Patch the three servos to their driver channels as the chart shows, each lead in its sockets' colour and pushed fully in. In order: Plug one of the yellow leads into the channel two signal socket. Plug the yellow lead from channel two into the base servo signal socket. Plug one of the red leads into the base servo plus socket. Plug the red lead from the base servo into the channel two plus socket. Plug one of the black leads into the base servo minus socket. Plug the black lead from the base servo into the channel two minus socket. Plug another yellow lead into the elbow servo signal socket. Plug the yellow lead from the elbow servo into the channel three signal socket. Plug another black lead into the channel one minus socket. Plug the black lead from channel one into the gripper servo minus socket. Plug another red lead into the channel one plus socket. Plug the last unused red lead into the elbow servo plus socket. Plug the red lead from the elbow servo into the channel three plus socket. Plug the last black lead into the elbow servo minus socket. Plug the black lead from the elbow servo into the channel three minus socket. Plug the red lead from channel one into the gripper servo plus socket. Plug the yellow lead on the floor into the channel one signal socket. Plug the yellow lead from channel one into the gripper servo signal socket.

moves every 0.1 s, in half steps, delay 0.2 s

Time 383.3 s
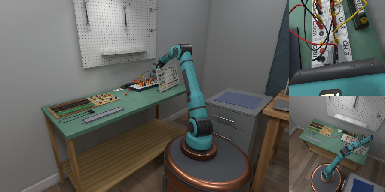C520 R521611695454575452428500569010

R499522499
R499522499
R500498497500500500500
R499498499501500499500
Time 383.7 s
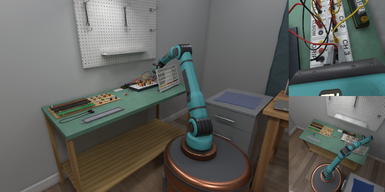C520 R521612695453574452428500569010

hold
hold
hold
hold
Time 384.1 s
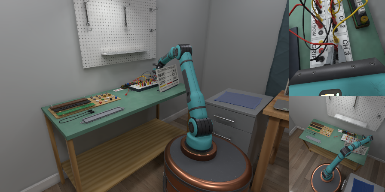C520 R521612695454574451428501569010

R500496497500500500500
hold
hold
hold
hold
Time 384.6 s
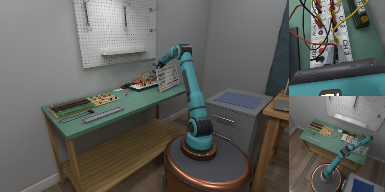C520 R521612695454574451428501569010

R500496497500500500510
R500496497500500500509
hold
hold
hold
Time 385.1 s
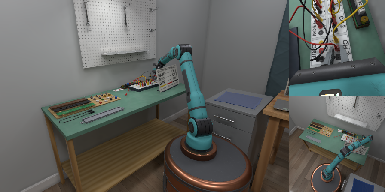C520 R521612695454574451428501569019

hold
R507480504507502499500
R512458510511504500500
R522428521515504502500
R525406523520504503500
R518396510520504503500
R503394486517500503500
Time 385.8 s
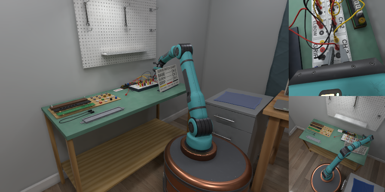C520 R523605698453576456429496570019

R479410445511496503500
R457428410506492500500
R447438387503490500500
R446436378503488497500
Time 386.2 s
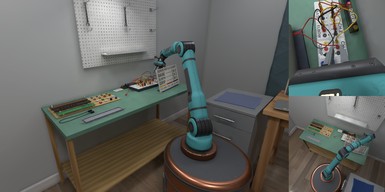C520 R523590695452579463429489569019

R448436377503488492500
R448436378502490485500
R443442378502490480500
R439450376501490476500
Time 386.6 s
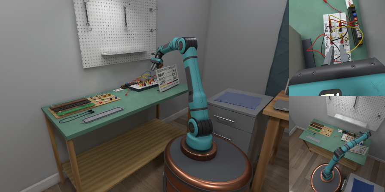C520 R515580676456581461425490565019

R434458376503490475500
R431468376503490472500
R428478376503490470500
R427486377502490469500
